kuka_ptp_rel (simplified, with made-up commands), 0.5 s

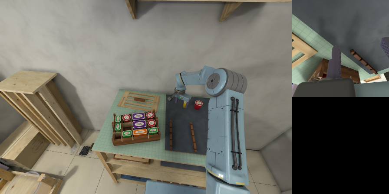R joints 7 53 23 79 -40 62 34, 669 61 118, 0 0 -100, -50 -87 0, 64. Torso joints 545. Camera 22 196 738, 73 10 -68, 13 -99 0

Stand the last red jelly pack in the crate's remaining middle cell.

PTP_REL {A1 7.65, A2 5.70, A3 0.08, A4 -12.99, A5 -2.57, A6 8.41, A7 -14.62}
